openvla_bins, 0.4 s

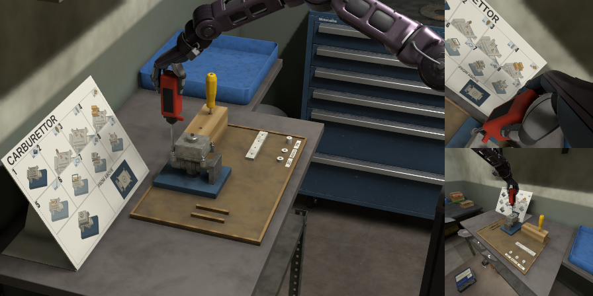R -127 -140 1771, 2 86 52, -95 -15 27, 36, tips 13 13 104, 18 61 105, 3 62 105, -10 62 102, -23 58 92. Base. Camera 2002, 1 -85 -53

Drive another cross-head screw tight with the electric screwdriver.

130 112 117 128 126 127 63 128 128 128 128 128 128 128 128 128 128 128 128 128 128 128 128 128 128
